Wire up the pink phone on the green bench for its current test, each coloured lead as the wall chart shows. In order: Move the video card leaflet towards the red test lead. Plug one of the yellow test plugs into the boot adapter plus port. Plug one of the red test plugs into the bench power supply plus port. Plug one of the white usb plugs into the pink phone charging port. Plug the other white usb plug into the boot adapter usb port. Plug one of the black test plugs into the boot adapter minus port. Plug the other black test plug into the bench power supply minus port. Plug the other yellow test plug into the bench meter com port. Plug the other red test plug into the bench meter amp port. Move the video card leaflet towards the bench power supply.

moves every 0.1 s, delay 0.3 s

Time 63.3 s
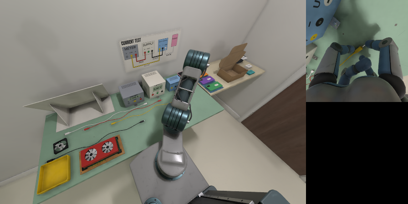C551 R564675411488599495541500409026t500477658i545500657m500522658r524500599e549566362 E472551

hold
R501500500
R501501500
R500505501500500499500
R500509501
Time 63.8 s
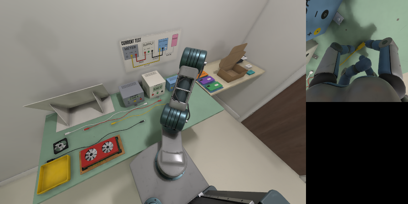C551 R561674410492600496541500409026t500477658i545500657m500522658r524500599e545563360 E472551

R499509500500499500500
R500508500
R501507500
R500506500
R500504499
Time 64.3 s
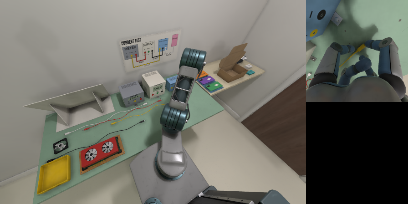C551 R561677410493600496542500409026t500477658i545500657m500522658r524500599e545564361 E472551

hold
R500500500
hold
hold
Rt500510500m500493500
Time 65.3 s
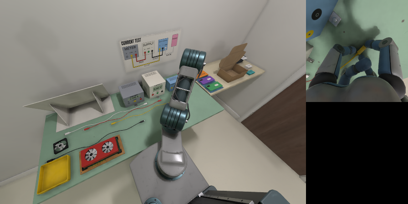C551 R561679410493600496542500409014t500485658i545500657m500518658r524500599e546565363 E472551

Rt500503499m500490496
Rt500505498m500489495
Rt500507497m500488494
Rt500509496m500487493
Rt500510495m500485491
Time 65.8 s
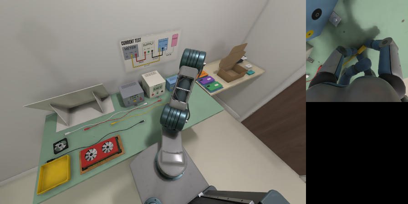C551 R561679410493600496542500409003t500488658i545500657m500511657r524500599e546565363 E472551

hold
R500500500
R500495500
R500490500
R500488500t500501499m500494497
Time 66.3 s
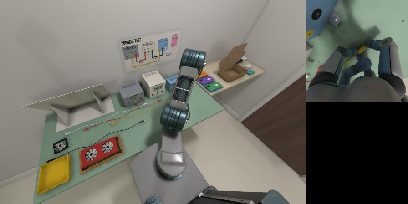C551 R561679410493600496542500409001t500489658i545500657m500510657r524500599e546565363 E472551

R500488500t500502498m500490494
R500487500t500504497m500486492
R500488500t500507496m500485491
R500493500t500510496
R500498500t500512495m500486491
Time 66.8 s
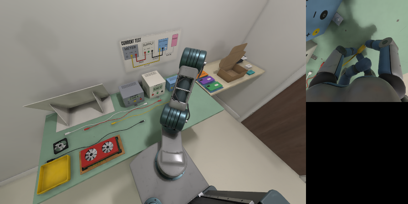C551 R561674410493600496542500409002t500488658i545500657m500509656r524500599e545563360 E472551

hold
hold
Rt500502499i491500501m500495498
Rt500504498m500492496
Rt500506497i490500500m500488494
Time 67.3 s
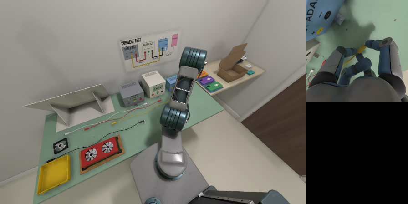C551 R561671410493600496542500409001t500489658i545500657m500509656r524500599e544562359 E472551

Rt500508496i489500499m500486493
Rt500510494i488500498m500486491
Rt500512493m500485491
Rt500513492i493500498
hold
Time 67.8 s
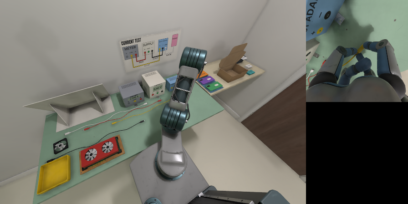C551 R561671410493600496542500409001t500488659i535500658m500509657r524500599e544562359 E472551

hold
hold
R499496500501496499500e501496496
R499492499502492497500
R499488499503488496500
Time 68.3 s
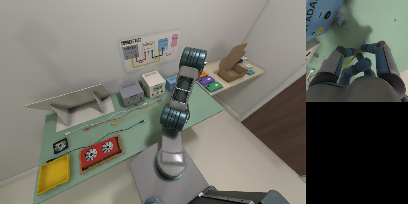C551 R561671410493600496542500409001t500490657i528500657m500510657r524500599e544562359 E472551

R498487499503486496500
R498487499503484495500
R499488499504483495500
R498490498504483496500
R499492498505483496500
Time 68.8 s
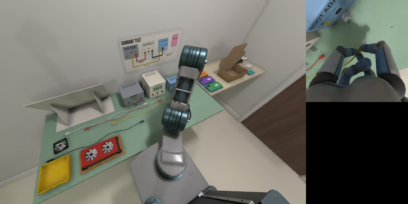C551 R561666410499600500558501419001t500490657i527500657m500510657r524500599e542559355 E472551

R499495499506483497500
R499498499506483497500
R499500499506483498500
R499500499506482498500
R499500498506483498500
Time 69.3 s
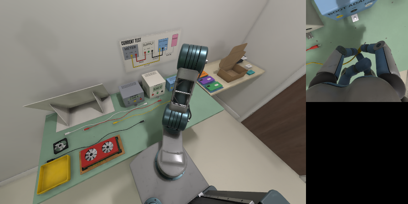C551 R560662409504599511581503442001t500490657i527500657m500510657r524500599e539554348 E472551

R499500498506483498500
R499500499507483498500
R499500499507483498500
R500500498506483498500
R500500499506483498500
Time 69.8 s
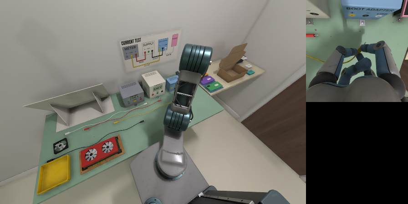C551 R560662409503597523596504471001t500490657i527500657m500510657r524500599e540552342 E472551

R500500499507483499500
R499500498507483499500
R499501498506482499500
R500501499506482500500
R501502499506483501500
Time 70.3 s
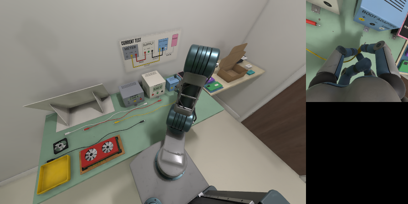C551 R559662409497594535600502503001t500490657i527500657m500510657r524500599e543551338 E472551

R501503499506484502500
R498508503505485502500
R496512508505488502500
R494515512
R493515513501498500500
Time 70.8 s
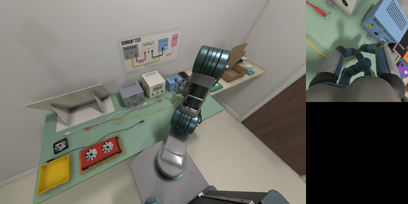C551 R559663408484589543594500535001t500490657i527500657m500510657r524500599e551551337 E472551

R494509509
R499503503500500500500
hold
hold
hold
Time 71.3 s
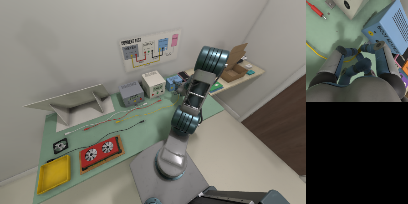C551 R556669414479588544590500543001t500490657i527500657m500510657r524500599e556555345 E472551

R495499504501500501500
R491499509503500501500
R490499511503500501500
R490499510503499501500
R493500509
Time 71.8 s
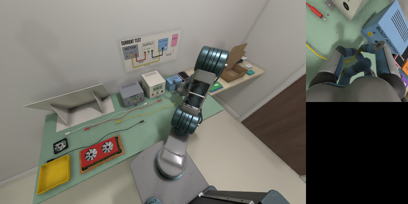C551 R555669415479587545590500543001t500490657i527500656m500510657r524500599e556555345 E472551

R495502507502500501500
R498504505
R500504503
R501504503
R501504503
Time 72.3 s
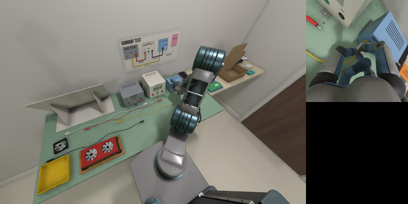C551 R551670420477584548590500543001t500490657i527500656m500510657r524500599e555557348 E472551

R500504503
R499502504
R498500504
R498499503
Rt500501501m500492496
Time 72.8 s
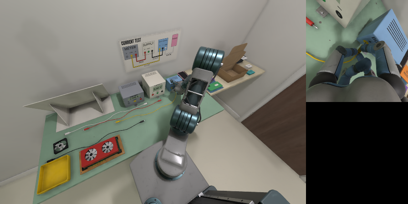C551 R551672422477584549590500543001t500490657i527500656m500510657r524500599e556558351 E472551

R499500502t500502501m500489493
R499500502t500503501m500486492
Rt500506499m500485492
Rt500509496m500486491
Rt500513492m500486491
